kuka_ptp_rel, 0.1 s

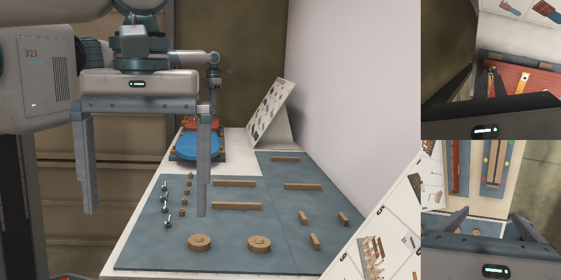R joints 100 55 -93 87 -85 96 -73, 642 -418 177, 0 0 -100, -96 -28 0, 128. L joints 98 98 -97 75 89 -91 12, 345 831 89, 0 0 -100, 58 -81 0, 15. Torso joints 641. Base. Camera 837 -777 360, -29 93 -24, 95 30 2

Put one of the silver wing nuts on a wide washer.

L: PTP_REL {A1 -0.08, A2 -0.10, A3 0.00, A4 -0.09, A5 0.03, A6 -0.01, A7 -0.98}
L: GRIP(0.4)
